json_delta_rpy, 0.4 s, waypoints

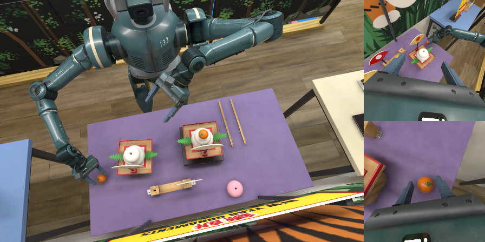R 542 -382 39, 50 30 -81, 51 -86 0, 57. L 408 -16 395, 37 -70 -61, -88 -47 1, 92. Base. Camera 705 23 1020, -35 5 -94, 21 98 -3

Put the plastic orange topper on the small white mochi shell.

{"right": {"position": {"x": 0.4, "y": 0.0, "z": -16.2}, "grip": 0.43}, "left": {"position": {"x": 0.2, "y": 0.0, "z": 0.0}, "rotation": {"roll": 0.1, "pitch": -0.1, "yaw": 0.1}}, "base": {"forward": -0.1, "left": 0.2, "turn_left": 0.0}}
